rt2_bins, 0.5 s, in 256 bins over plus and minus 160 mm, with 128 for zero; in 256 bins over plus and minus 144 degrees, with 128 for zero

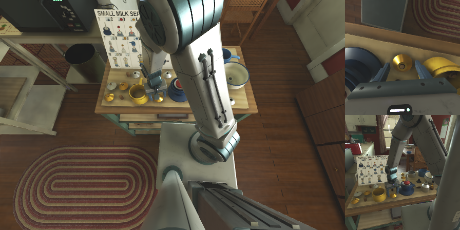R 336 258 44, 0 -1 -100, -32 95 -1, 70. Base. Head 3 69. Camera -21 153 678, 36 2 -93, 5 -100 0

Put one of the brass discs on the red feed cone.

0 128 128 123 128 128 128 134 128 128 128 128 128
